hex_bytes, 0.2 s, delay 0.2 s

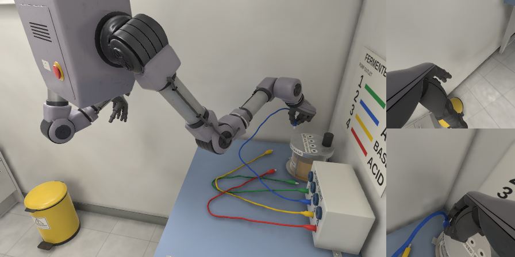R 399 506 907, -3 96 26, 95 -5 30, 7, tips 14 33 124, 21 57 126, 5 53 125, -12 43 56, -28 40 51. L -382 559 1069, -32 88 -35, -21 -42 -88, 96, tips 15 12 123, 26 -105 124, 5 -106 125, -16 -106 122, -40 -102 103. Base. Camera 713, -2 50 86, 100 4 0

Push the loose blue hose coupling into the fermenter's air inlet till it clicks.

78B8997A472F8E9A5EFFF800800800800800800800800800800800800800800800800800800800800800000800800800800800800800800800800800800800800800800800800
